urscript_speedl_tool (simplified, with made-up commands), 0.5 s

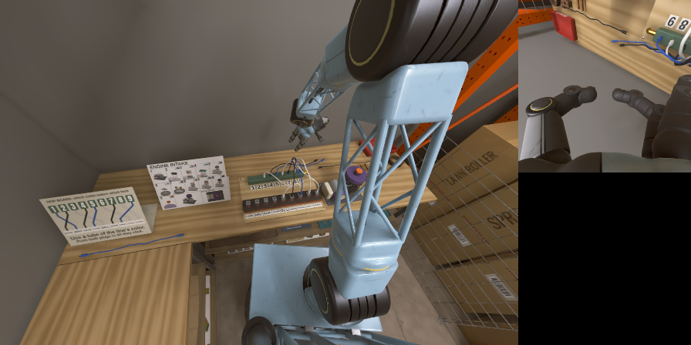R 290 594 714, 46 75 48, -78 60 -19, 24, tips 0 -25 158, 30 122 159, 0 22 160, -30 125 156. Base. Head 3 53. Camera 1004, 0 80 60, 100 0 0

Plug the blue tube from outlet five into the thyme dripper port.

speedl(in_tool([-0.011, -0.082, 0.265, -0.27, 0.28, 1.21]), a=5)
rq_move(214)
set_thumb([0.000, 0.000, 0.000])
set_index([0.000, 0.000, 0.000])
set_middle([0.000, 0.000, 0.000])
set_ring([0.000, 0.000, 0.000])
set_base([0.000, 0.000, 0.000])
set_head([0.00, 0.00])
